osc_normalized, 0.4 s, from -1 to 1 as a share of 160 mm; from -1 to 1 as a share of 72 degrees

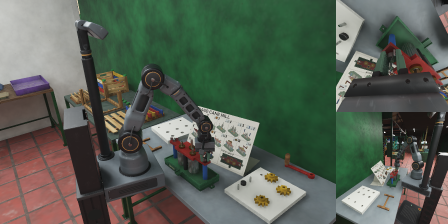R 402 -87 164, -1 -1 -100, -92 40 0, 21. Base. Camera -99 -1101 918, 28 87 -40, 94 -33 -7

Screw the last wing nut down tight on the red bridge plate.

[0.002, 0.002, -0.001, 0.000, -0.003, -0.622, 0.77, 0.000, 0.000, 0.000]
